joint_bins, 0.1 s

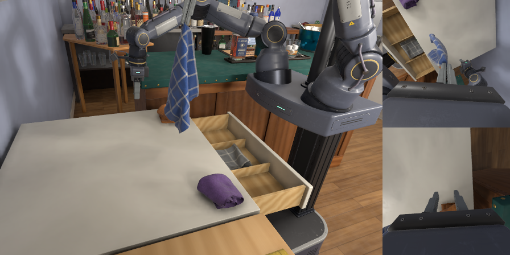R joints 23 63 35 60 -57 66 29, 640 -277 912, 8 -1 -100, -17 -99 0, 37. L joints -31 41 15 61 -29 81 103, 521 -63 1216, 22 -10 -97, 82 -52 24, 2. Torso joints 583. Base. Camera 837 680 1301, -37 -79 -49, -91 41 4

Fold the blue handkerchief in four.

128 128 128 128 128 128 128 86 128 128 128 128 128 128 128 0 128 128 128 128
